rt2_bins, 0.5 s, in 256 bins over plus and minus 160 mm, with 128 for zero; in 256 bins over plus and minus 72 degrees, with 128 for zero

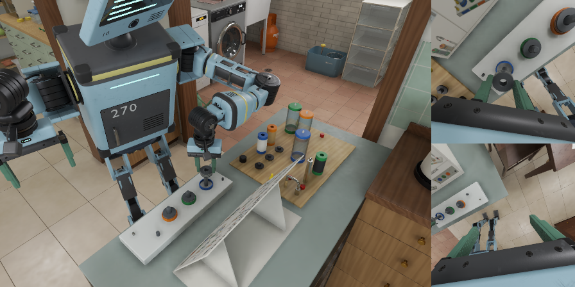R 392 -332 1183, 0 0 -100, 0 -100 0, 110. L 380 112 936, 0 1 -100, -64 -77 -1, 43. Base. Camera 1023 -263 1650, -65 42 -63, 56 83 -2

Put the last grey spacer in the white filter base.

0 128 128 128 128 128 128 0 128 127 125 128 128 128 182 128 128 128
